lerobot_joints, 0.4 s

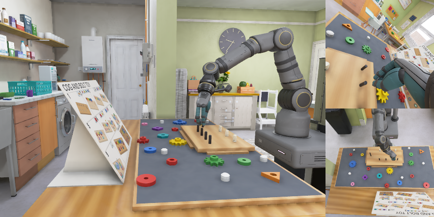R joints -2 14 0 107 44 42 -80, 494 107 98, 0 0 -100, 60 80 0, 2, tips 13 31 104, 18 46 106, 3 46 106. Torso joints 532. Base. Camera 721 882 265, -10 -98 -14, -100 10 1
{"j1.pos": -2.3, "j2.pos": 14.4, "j3.pos": -0.3, "j4.pos": 107.0, "j5.pos": 44.1, "j6.pos": 42.2, "j7.pos": -80.0, "grip.pos": 2, "thumb_x.pos": 12.7, "thumb_y.pos": 31.5, "thumb_z.pos": 104.4, "index_x.pos": 18.0, "index_y.pos": 45.8, "index_z.pos": 106.3, "middle_x.pos": 3.2, "middle_y.pos": 45.6, "middle_z.pos": 105.7, "t1.pos": 532.5, "forward.pos": 0.0, "left.pos": 0.0, "turn_left.pos": 0.0}

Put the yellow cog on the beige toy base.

{"j1.pos": -0.2, "j2.pos": 32.2, "j3.pos": -1.2, "j4.pos": 83.8, "j5.pos": 41.6, "j6.pos": 49.1, "j7.pos": -79.0, "grip.pos": 45, "thumb_x.pos": 12.7, "thumb_y.pos": 14.5, "thumb_z.pos": 104.5, "index_x.pos": 18.0, "index_y.pos": 63.8, "index_z.pos": 105.3, "middle_x.pos": 3.2, "middle_y.pos": 64.4, "middle_z.pos": 105.1, "t1.pos": 532.5, "forward.pos": 0.1, "left.pos": 0.0, "turn_left.pos": 0.0}
